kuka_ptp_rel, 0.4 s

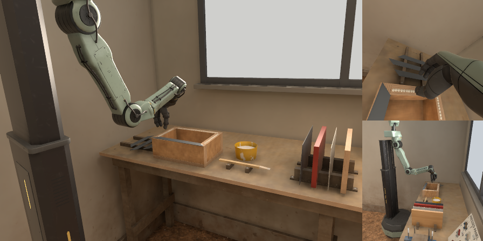R joints -7 18 91 38 -97 -66, 563 195 150, -3 3 -100, 13 99 3, 37, tips 19 28 149, 30 84 149, 9 84 149, -14 48 79. Torso joints 784. Base. Camera -381 -963 580, 66 70 -27, 72 -69 -6

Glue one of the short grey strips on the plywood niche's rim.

PTP_REL {A1 -6.44, A2 7.86, A3 -15.30, A4 1.01, A5 -0.22, A6 -11.54}
GRIP(37.1)
